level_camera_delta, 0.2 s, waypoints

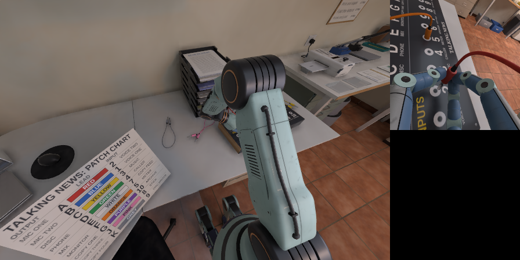R 289 545 440, 90 43 -8, -9 0 -100, 6, tips 0 -23 146, 4 1 146, -7 1 148. Base. Camera 1394, 0 79 62, 100 0 0

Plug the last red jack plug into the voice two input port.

R500500500500500500504t500511495i485492490m519491488 B500500500
